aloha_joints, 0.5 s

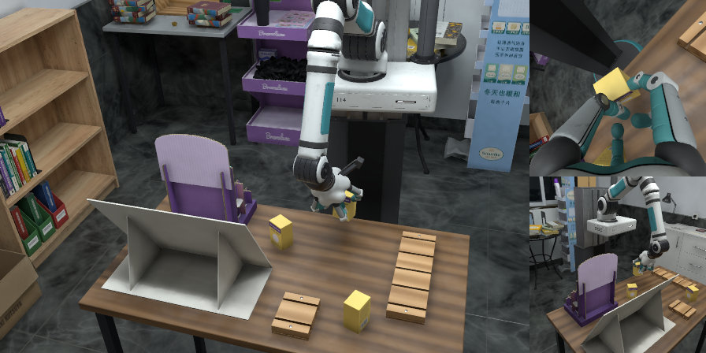R joints 10 48 108 8 64 5, 387 -26 130, -61 25 -75, 70 -28 -66, 31, tips 0 17 125, 31 -7 146, 16 22 108, -16 21 108, -31 -7 146. Torso joints 761. Base. Camera 1665 84 1035, -81 -21 -54, -21 98 -6
[0.183, 0.840, 1.889, 0.148, 1.124, 0.081, 0.20, 0.000, 0.017, 0.125, 0.031, -0.007, 0.146, 0.016, 0.022, 0.108, -0.016, 0.021, 0.108, -0.031, -0.007, 0.146, 0.761, 0.000, 0.000, 0.000]

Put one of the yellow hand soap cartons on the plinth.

[0.569, 0.712, 2.075, 0.366, 1.045, 0.181, 0.20, 0.000, 0.016, 0.124, 0.016, -0.005, 0.139, 0.016, 0.022, 0.109, -0.016, 0.022, 0.108, -0.016, -0.006, 0.139, 0.761, 0.000, 0.000, 0.000]
